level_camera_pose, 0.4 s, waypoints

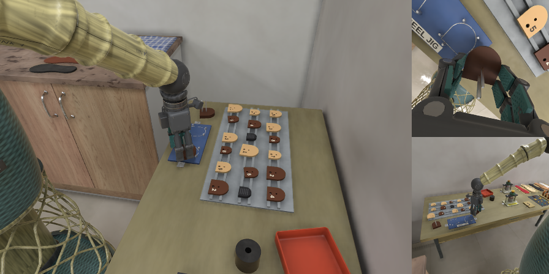R -94 520 625, 0 100 0, 36 0 -93, 57. Base. Camera 591, -2 61 79, 100 4 0
R477630406500600500536500407057 B500500500

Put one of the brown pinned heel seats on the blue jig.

R478630414501600500506500400053
